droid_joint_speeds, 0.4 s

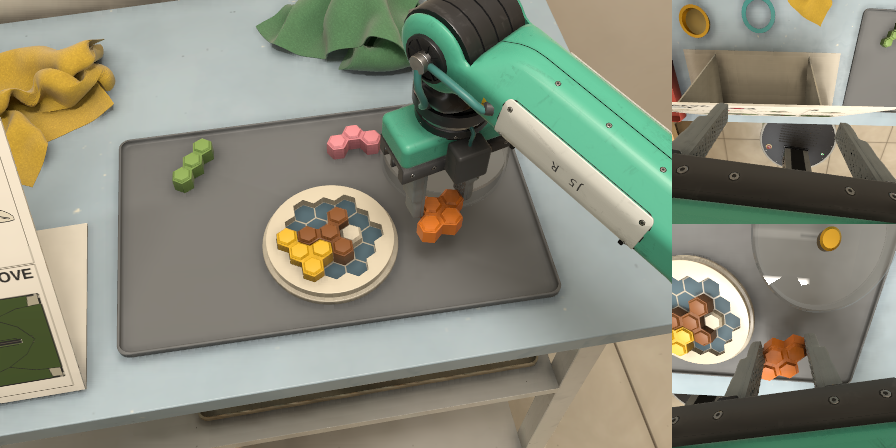R joints 75 46 -71 89 -101 97 18, 650 -296 74, 0 1 -100, 38 -92 -1, 42. L joints 113 38 -91 86 108 -105 50, 619 218 333, 0 0 -100, 0 -100 0, 110. Torso joints 555. Camera 202 -207 701, 55 2 -83, -1 -100 -3

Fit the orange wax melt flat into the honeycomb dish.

[0.04, -0.40, -0.02, -0.17, -0.08, 0.04, 0.61, 0.71, 0.00, 0.00, 0.00, 0.00, 0.00, 0.00, 0.00, 0.00, 0.000]
